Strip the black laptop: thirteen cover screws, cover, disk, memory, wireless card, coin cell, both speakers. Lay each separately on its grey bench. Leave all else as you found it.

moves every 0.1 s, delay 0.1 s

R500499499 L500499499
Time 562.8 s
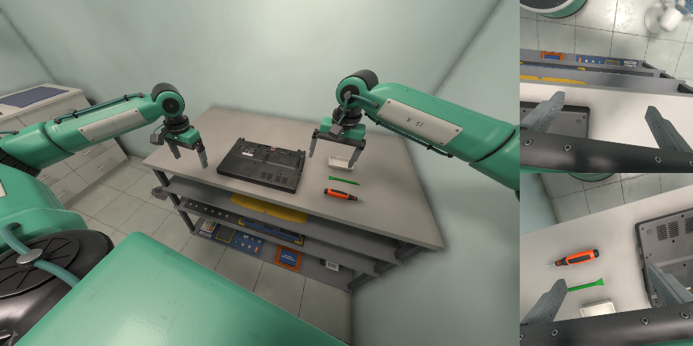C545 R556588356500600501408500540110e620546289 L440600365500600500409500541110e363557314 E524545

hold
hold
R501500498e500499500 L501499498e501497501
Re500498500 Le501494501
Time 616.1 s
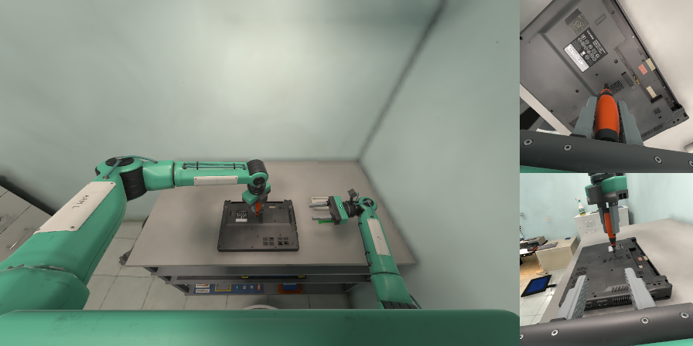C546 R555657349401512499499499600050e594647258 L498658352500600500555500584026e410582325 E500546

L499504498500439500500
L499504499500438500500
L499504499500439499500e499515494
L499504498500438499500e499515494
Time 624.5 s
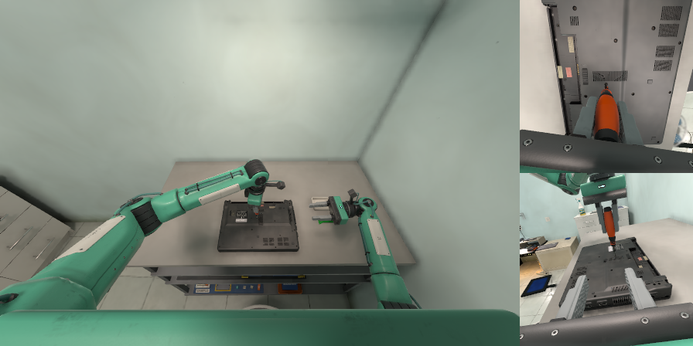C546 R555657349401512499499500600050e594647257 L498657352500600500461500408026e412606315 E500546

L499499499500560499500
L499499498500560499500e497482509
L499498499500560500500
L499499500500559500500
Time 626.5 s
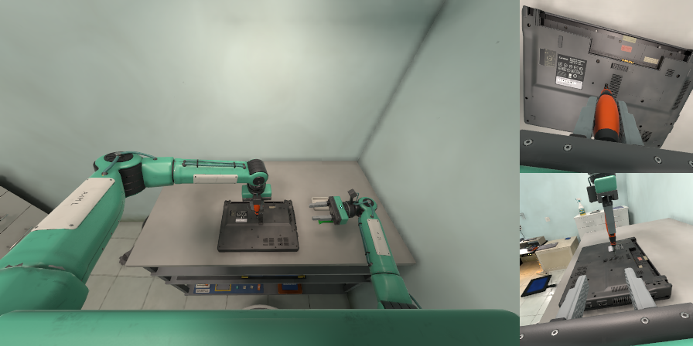C546 R555657349401512499499500600050e594647257 L498657352500600500599500485026e412576327 E500546

L499499498500561500500e503490503
L499500499500556500500
L499502500500535500500
L499505499500508500500
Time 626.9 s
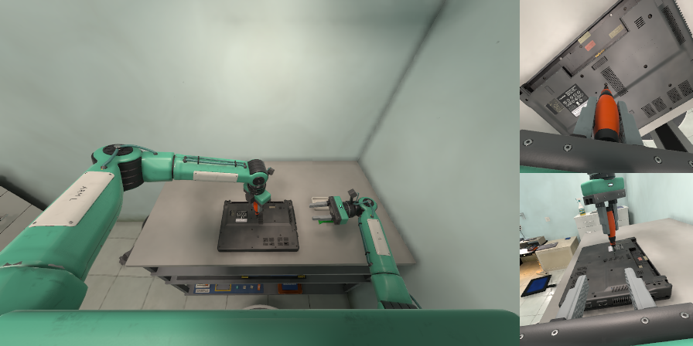C546 R555656349401512499499500600050e594647257 L498657352500600500555500416026e412573328 E500546

L499504499500477500500
L499504499500453500500
L499504499500442500500e499511497
L499504499500439500500e499511497
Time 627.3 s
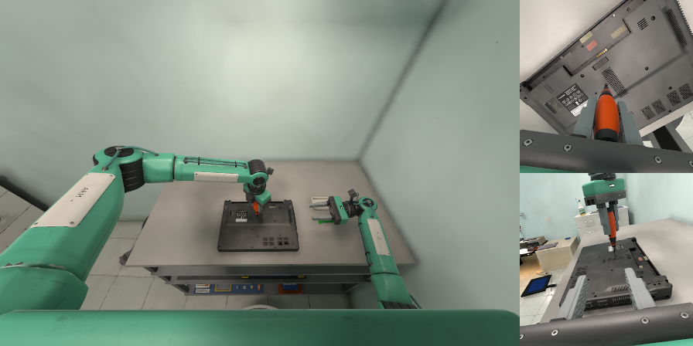C546 R555657349401512499499499600050e594647258 L498658353500600500583500445026e412575328 E500546

L499504499500438500500e499512497
L499504499500438499500e497513496
L499504499500438499500
L499504498500439500500
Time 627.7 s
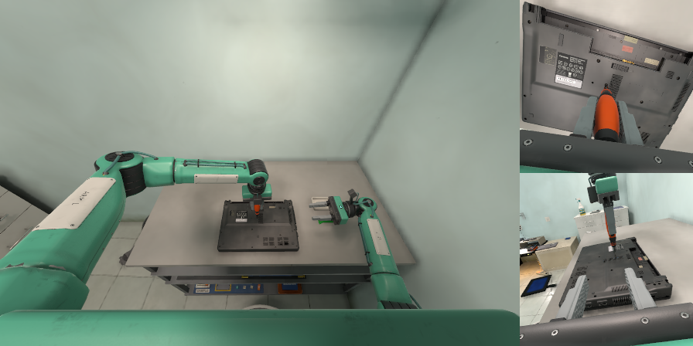C546 R555657349401512499499499600050e594647258 L498658353500600499595500531026e411580327 E500546

L499504498500438500500
L499504498500438500500
L499504498500438500500e499514495
L499504499500438499500e499513495
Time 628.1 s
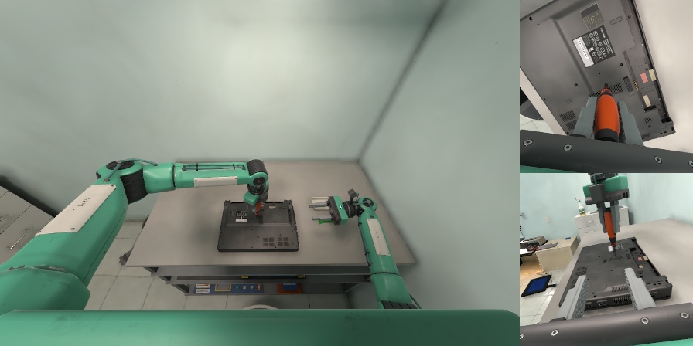C546 R555657349401512499499499600050e594647258 L498658352500600500535500594026e411585325 E500546

L499504499500439499500e499516494
L499504499500438500500e500517494
L499504499500439500500e500518493
L499504498501438500500e500517493
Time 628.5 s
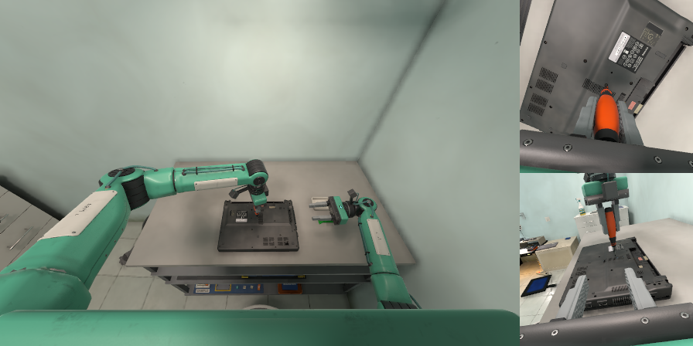C546 R555657349401512499499499600050e594647258 L498657353500600499449500586026e410591323 E500546

L499504498501438500500e500517492
L499504499500438499500e501519492
L499504499500437499500e501520491
L499504499500438500500e503520491
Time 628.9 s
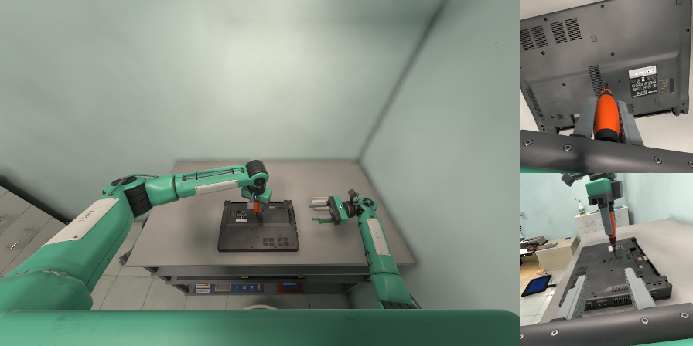C546 R555657349401512499499499600050e594647258 L498657352500600500401500514026e411597320 E500546

L499504499500438500500e503520490
L499504499500438500500e504520490
L499504499501438500500e505520489
L499504499501438500500e506521489
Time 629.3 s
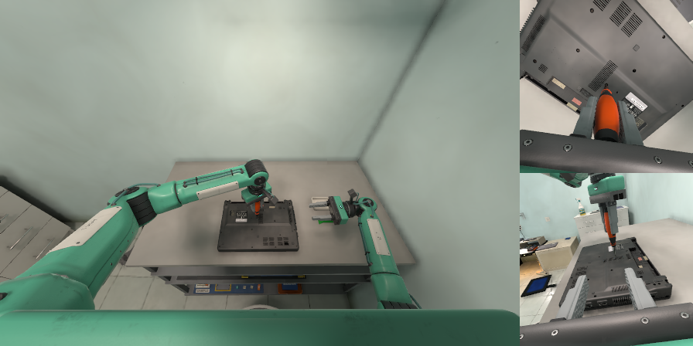C546 R555657349401512499499499600050e594647258 L498657352500600500427500431026e412605316 E500546

L499504499500438500500e506522488
L499504499500443500500e507520488
L499502499500463500500
L499500499
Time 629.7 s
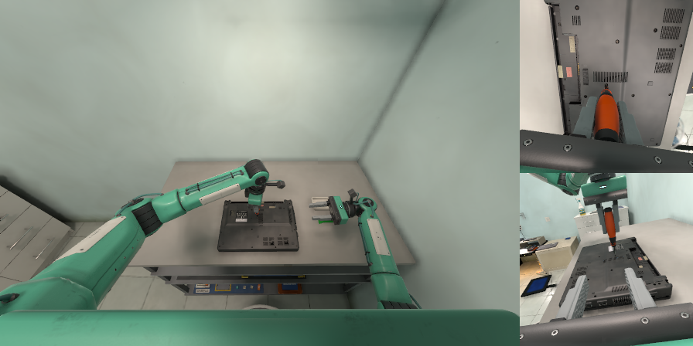C546 R555657349401512499499499600050e594647258 L498658353500600500502500400026e415612312 E500546

hold
L499499498
L499495498
L499491499
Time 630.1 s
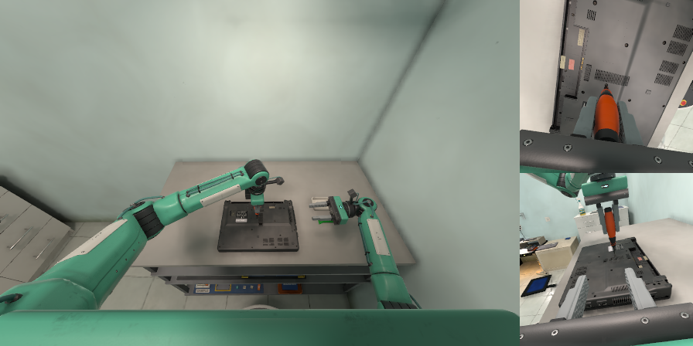C546 R555657349401512499499500600050e594647257 L498657352500600500507500400026e415612311 E500546

L499489499
L499490499
L499491499
L499492499
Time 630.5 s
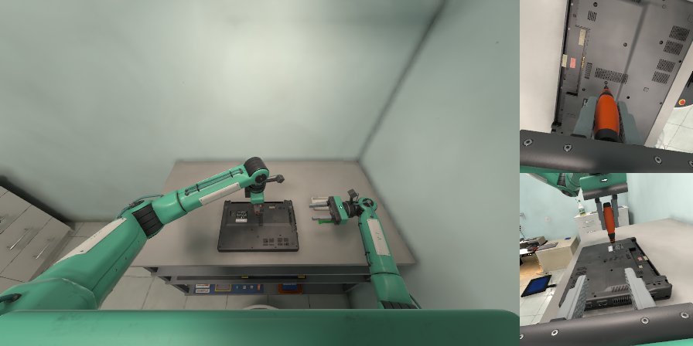C546 R555657349401512499499499600050e594647257 L498653352500600500507500400026e414611312 E500546

hold
L500497499
hold
hold
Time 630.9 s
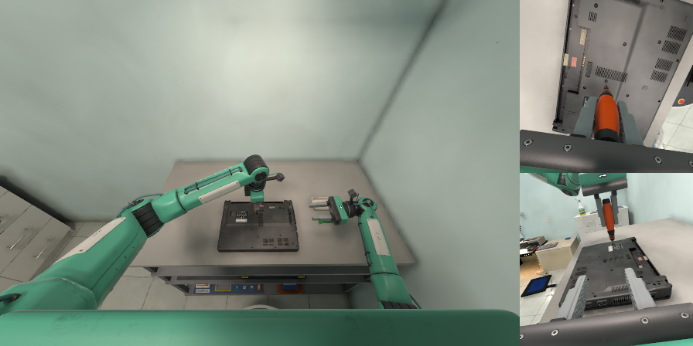C546 R555657349401512499499500600050e594647257 L498652352500600500507500400026e415611313 E500546

L499505499
L499511499
L499511499
L499509499
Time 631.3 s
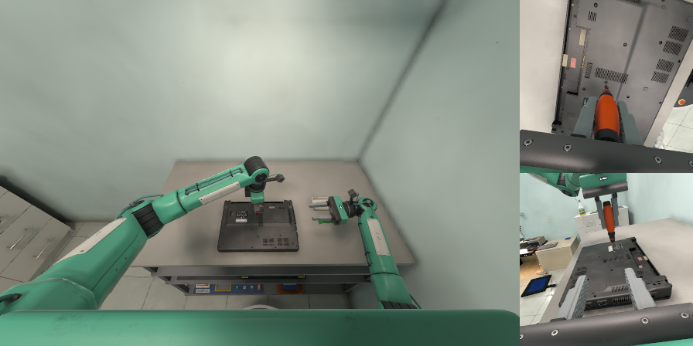C546 R555657349401512499499500600050e594647257 L498655352500600500507500400026e415612312 E500546

L499506499
L500503499
L500501499
L499499499
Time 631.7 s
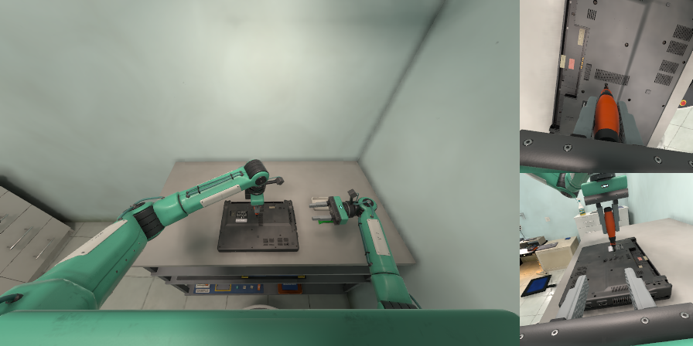C546 R555657349401512499499499600050e594647257 L498657352500600500507500400026e415613311 E500546

L499495499
L499491499
L499489499
L499490499e499494504
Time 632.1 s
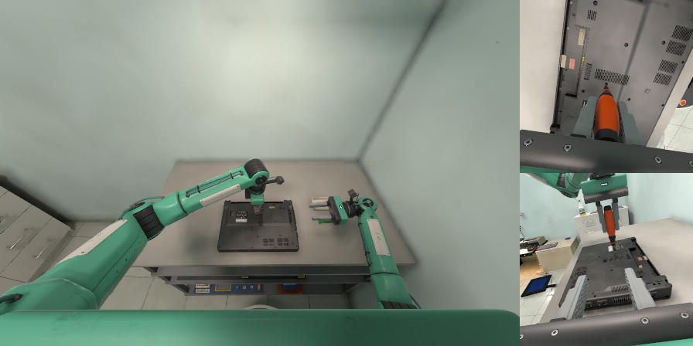C546 R555657349401512499499500600050e594647257 L498655352500600500507500400026e415612312 E500546

L499491499
L499492499
L500494499
L500497499
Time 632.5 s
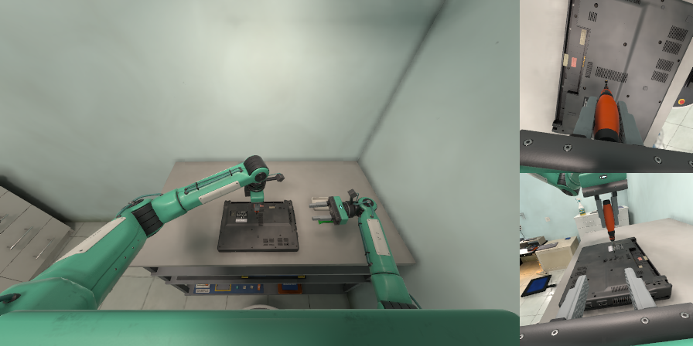C546 R555657349401512499499500600050e594647257 L498652352500600500507500400026e414610313 E500546

hold
hold
L493499504502511500500
L485499509505524501500
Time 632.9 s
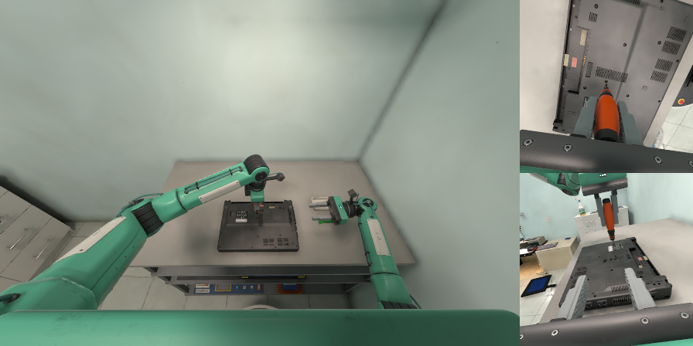C546 R555657349401512499499500600050e594647257 L497652353500600501501501400026e413610313 E500546

L476499515507538503500
L470500520508549505500e473475506
L467499523509554506500e469472505
L466499523509554507500e468473501
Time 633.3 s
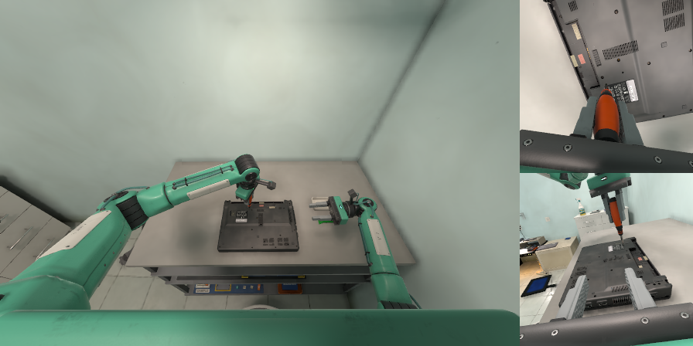C546 R555657349401512499499500600050e594647257 L486652361498599514438510422026e402600314 E500546

L466500523509554510500e471475499
L467500523509554513500e475476498
L467501523509554515500e477476498
L467501523509553516500e478477497
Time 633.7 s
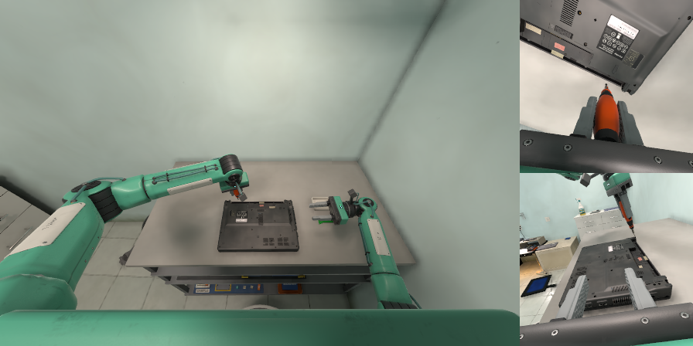C546 R555657349401512499499499600050e595647257 L471653372498596529400500492026e390589313 E500546

L468505522509551517500e479480495
L469509522509549517500e483483495
L472518521508543518500
L475524520507538518500
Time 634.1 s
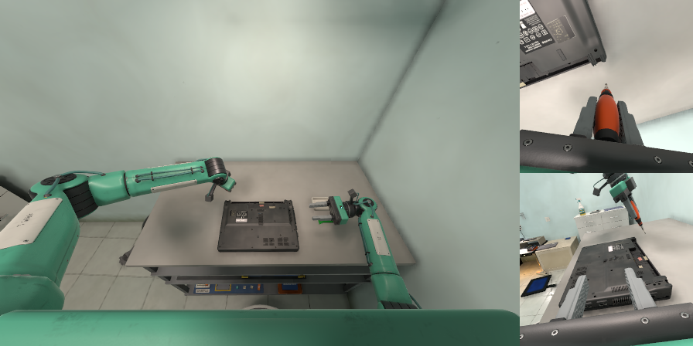C546 R555657349401512499499499600050e595647257 L458658381499591542422473557026e382582311 E500546

L481523515505530514500
L486516510504521510500
L492510504503511506500
L498506498
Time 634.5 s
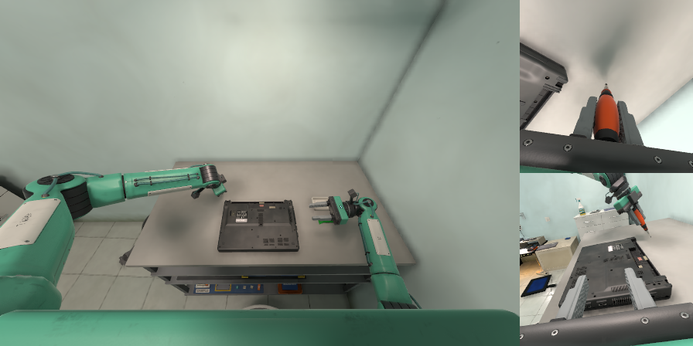C546 R555657349401512499499500600050e595647257 L452666386499588548450458576026e381582310 E500546

L501503497
L501502496
L500501497
L499501496
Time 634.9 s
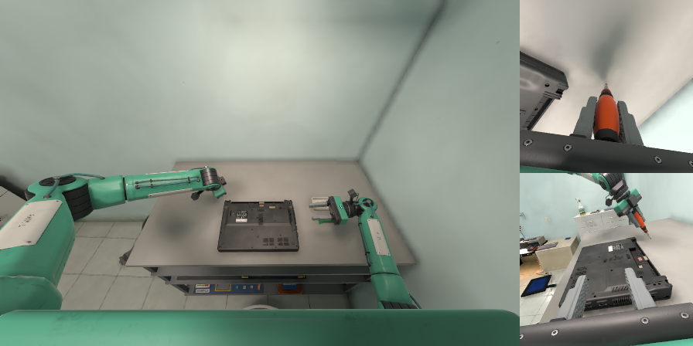C546 R555657349401512499499500600050e595647257 L452667385499588548451458576026e381583310 E500546

L500500496
L500498495
L500494494
L500490494
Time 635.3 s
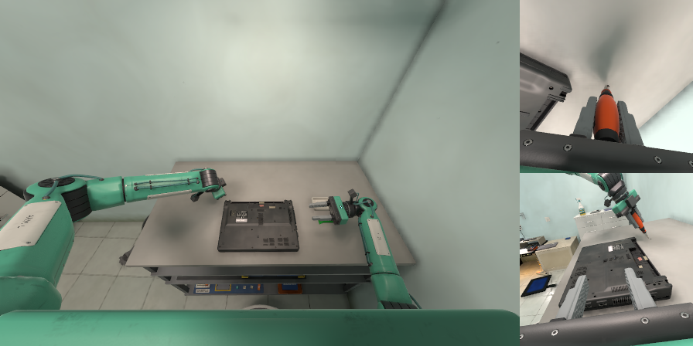C546 R555657349401512499499500600050e595647257 L452667384499588548450458576026e380583309 E500546

L500484495e497491501
L500480496e496488501
L500479497e497490501
L501481498e497490501
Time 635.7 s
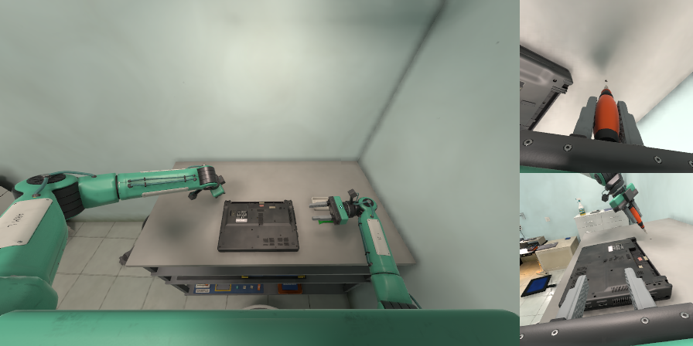C546 R555657349401512499499499600050e595647257 L452660382499588548450458576026e378579309 E500546

L500488499e499495501
hold
hold
hold
hold
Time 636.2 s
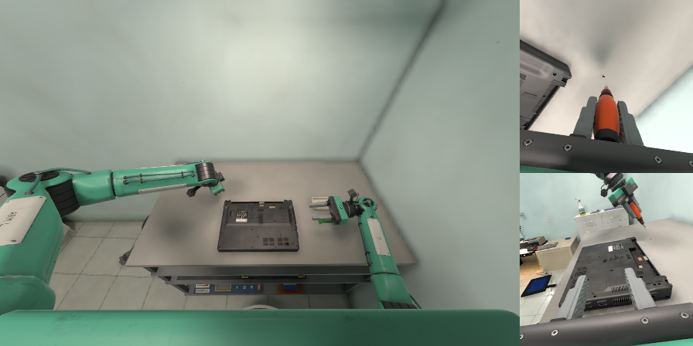C546 R555657349401512499499500600050e595647257 L452657382499588548450458576026e378577309 E500546

L501499499
hold
L501499499
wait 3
L503498494499509504500
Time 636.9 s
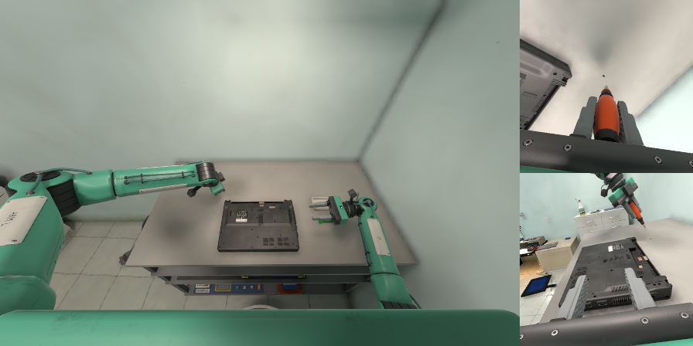C546 R555657349401512499499500600050e595647257 L452657382499588548450458576026e378578309 E500546

L508498489497520508500
L513497483495532514500
L518497479494541519500e512479514
L521496476493546521500e517477517
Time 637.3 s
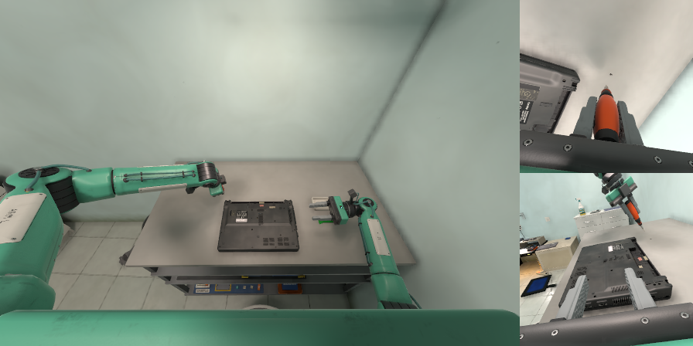C546 R555657349401512499499500600050e595647257 L456656377502590543487458590026e380572312 E500546

L521496476493547521500e517477516
L520497476494548519500e518479515
L520497476494549517500e519481514
L520498476493549515500e519480513
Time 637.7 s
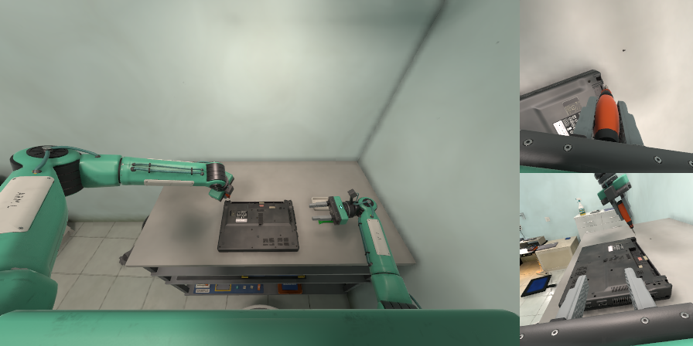C546 R555657349401512499499500600050e594647257 L465655367501594533560473575026e387562319 E500546

L520498476493549514500
L520497477493549513500
L521498476493550512500
L521498476494551510500
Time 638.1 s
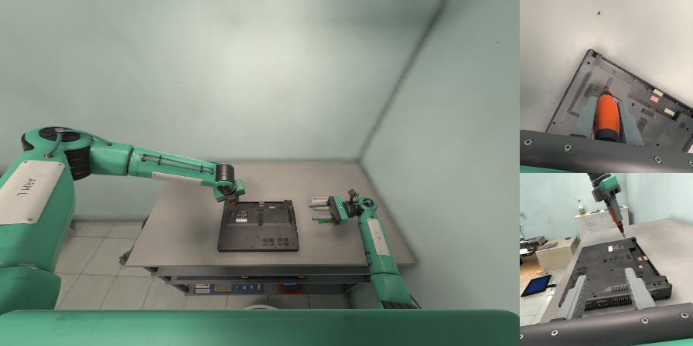C546 R555657349401512499499499600050e595647257 L474655358501598521599495515026e396555324 E500546

L520498476494551508500e522488509
L519498476494551507500e523487509
Re500499502 L521498476493551506500
L521500476493548505500
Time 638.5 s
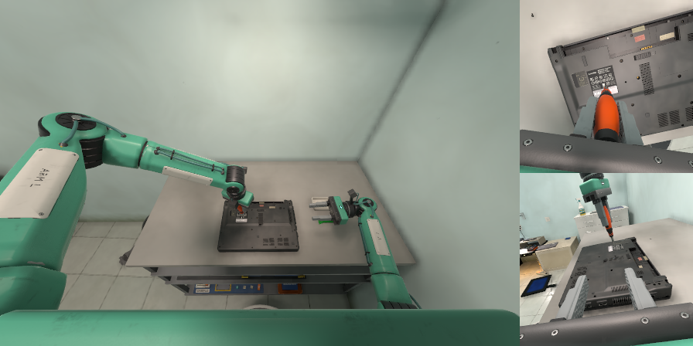C546 R555658349401512499499499600050e594647257 L483656347502599511582505442026e405551328 E500546

L521503476493542504500
L517503480495530502500
L512504485496519501500
L505502492498509500500
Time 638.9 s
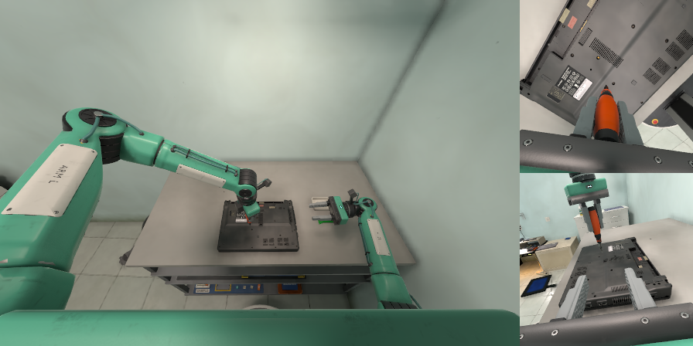C546 R555657349401512499499500600050e594647257 L491656339500600501540501408026e413552330 E500546

L501500497499503500500
hold
hold
hold
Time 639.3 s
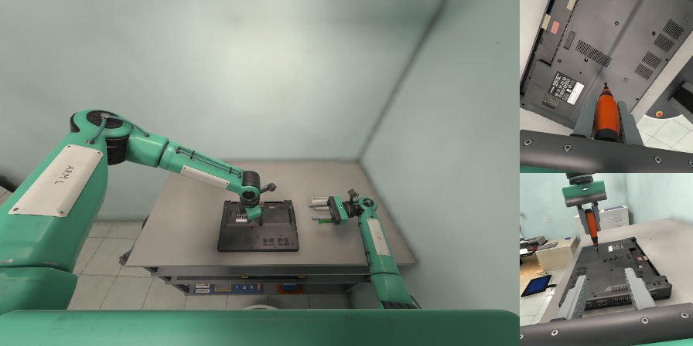C546 R555657349401512499499500600050e594647257 L492657338500600499535500406026e413552330 E500546

hold
hold
L498499499
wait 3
L500503499
L500506499e504503501
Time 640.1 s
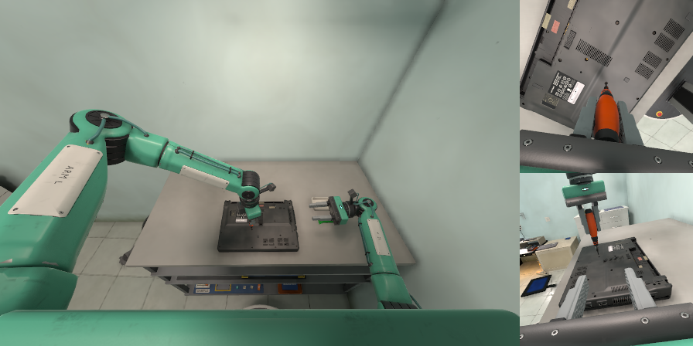C546 R555657349401512499499499600050e594647257 L492657338500600500535500406026e413552330 E500546

L499506499e504502501
L499503499
L500503499
L500504499500496500500
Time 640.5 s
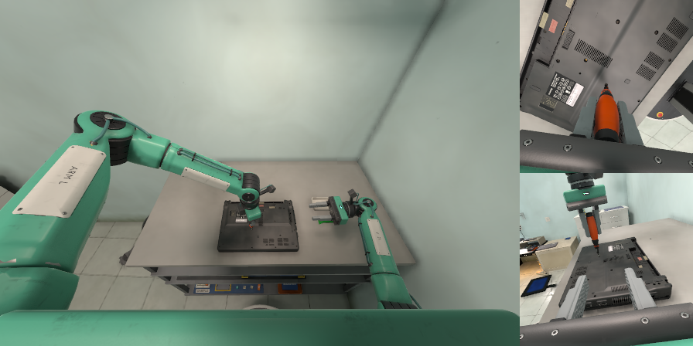C546 R555657349401512499499499600050e594647257 L492659338500600499535500406026e414553330 E500546

L499504499500475500500
L499504499500453499500
L499504499500442499500e497511499
L499504499500439500500e497510499
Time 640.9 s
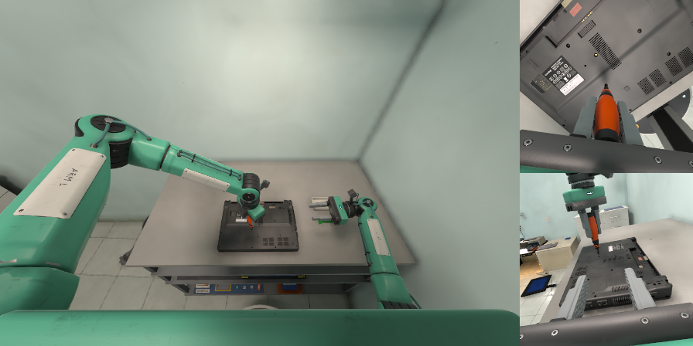C546 R555657349401512499499499600050e595647258 L492659338500600500580500440026e413555330 E500546

L499504499500438500500e497510499
L499504499500438500500e497510499
L498504499500439500500e495513498
L498504499500440500500e495513498
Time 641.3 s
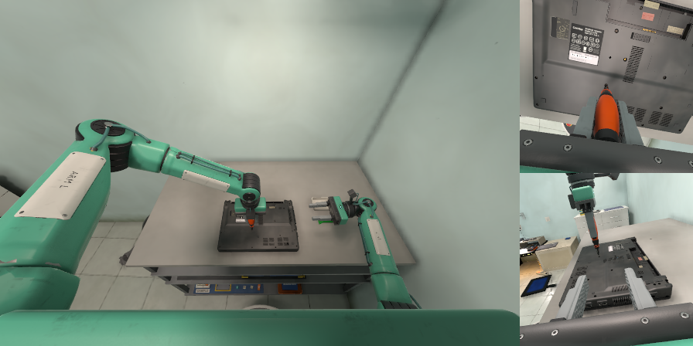C546 R555657349401512499499499600050e594647258 L492659338500600500597500526026e411559330 E500546

L498504499500439500500e495512498
L498504499500439500500e496512498
L498504498500439500500e497512498
L499504498500439500500e497513498
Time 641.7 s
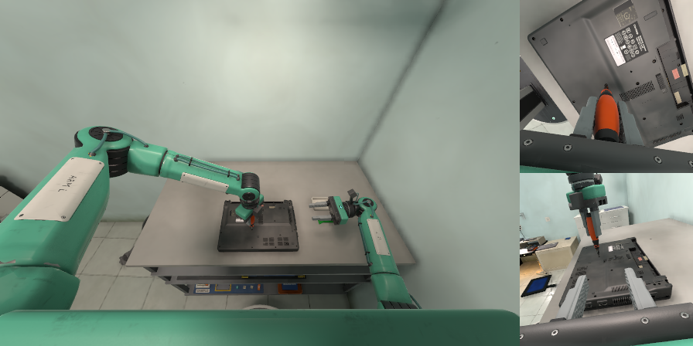C546 R555657349401512499499499600050e594647258 L492659338500600500540500592026e409562329 E500546

L499504498500439500500e495515497
L499504498500439499500e496515497
L499504498500439499500e494516496
L499504498500438499500e495516496
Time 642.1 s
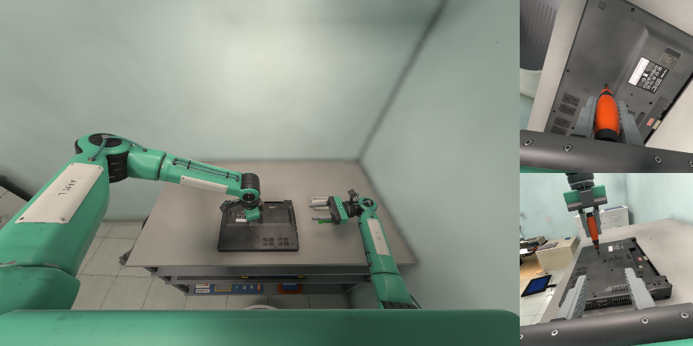C546 R555657349401512499499499600050e595647258 L492659338500600500454500589026e407567328 E500546

L499504499499439499500e495515496
L499504499499439499500e496515496
L500504499500439499500e496516496
L500504498500438500500e495518495
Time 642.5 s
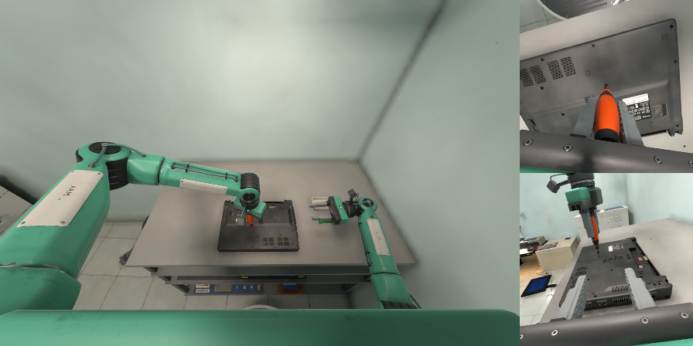C546 R555657349401512499499499600050e595647258 L492659338500600500402500519026e405572327 E500546

L500504499500439499500e496517495
L499504499500439499500e496515495
L499504499500439499500
L500504499500438500500
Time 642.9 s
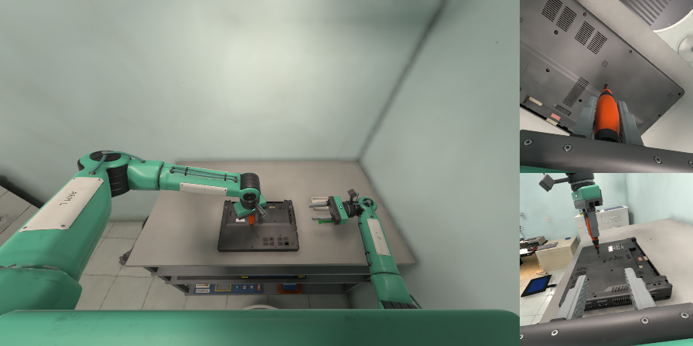C546 R555657349401512499499499600050e594647258 L492659338500600500423500436026e404577325 E500546

L500504499500438500500e498518494
L499504499501443499500e497515494
L499504499501464499500
L499504499500486500500
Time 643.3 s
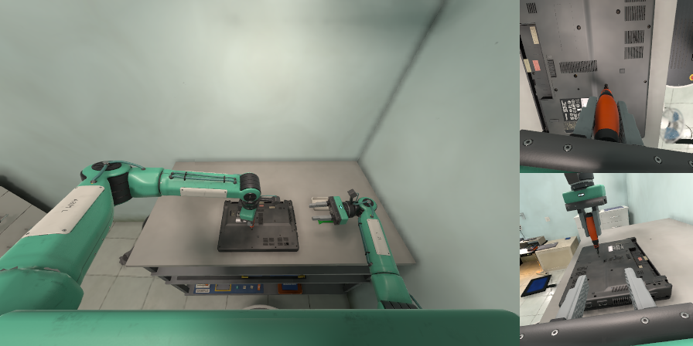C546 R555657349401512499499499600050e595647258 L492659338500600500488500401026e403583323 E500546

L499504500500497500500
hold
hold
L499501499
L499498499501504500500
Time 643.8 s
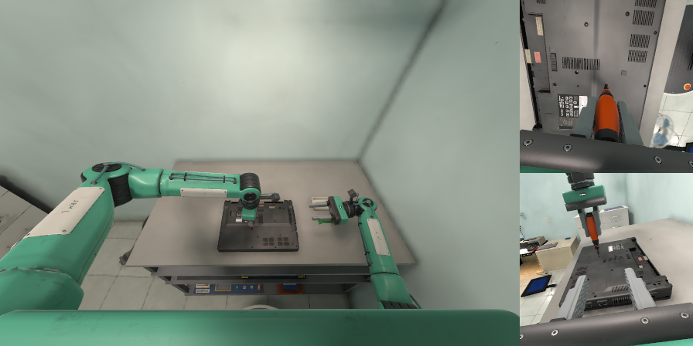C546 R555657349401512499499499600050e594647258 L492659338500600500490500401026e403583323 E500546

L499497499500524500500
L499497499500547500500e502487505
L499498498500558500500
L499499498500559500500e503485505
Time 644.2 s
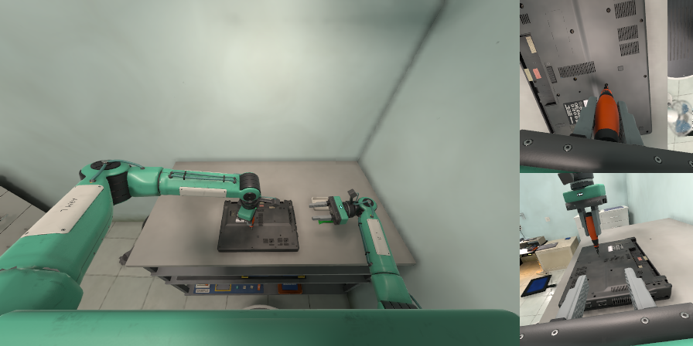C546 R555656349401512499499500600050e595647257 L492658338500600500446500416026e403579324 E500546

L499499499500560500500
L499499500500560500500e503487504
L499499499500560500500
L499499499500559500500e504488504
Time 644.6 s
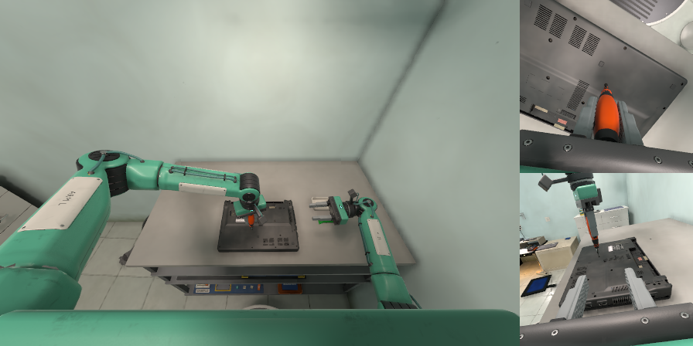C546 R555657349401512499499500600050e594647257 L492659338500600500401500490026e404573325 E500546

L500499499500560500500
L499499499500560500500e506488504
L500499499500559500500
L499499499500561500500e507487504
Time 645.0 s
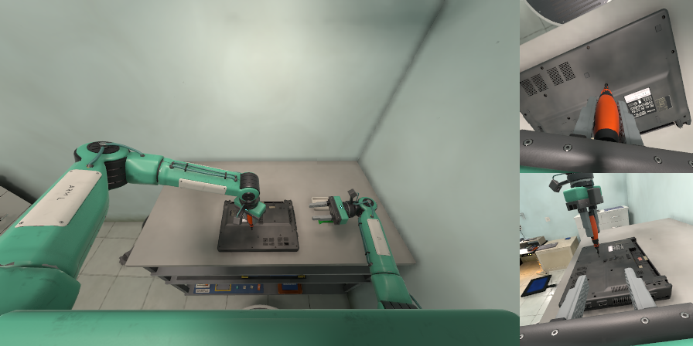C546 R555657349401512499499500600050e595647257 L492659338500600500429500571026e406568327 E500546

L499499499500560500500
L499499500500560500500
L499499499500560500500e506490503
L500499499501560500500
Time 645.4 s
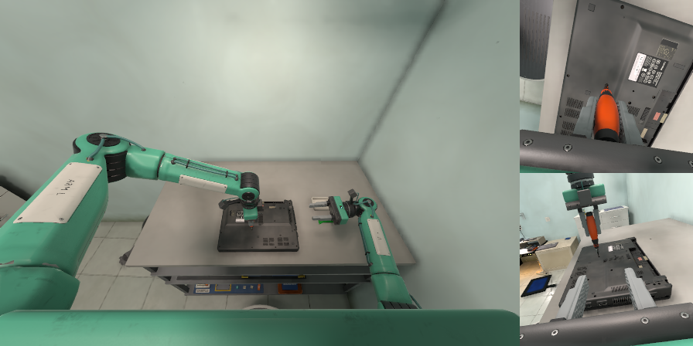C546 R555657349401512499499500600050e595647257 L492658338500600499511501599026e408563328 E500546

L500499499501560500500
L500499499500560500500e505491502
L499499499500560500500
L499499500500560500500
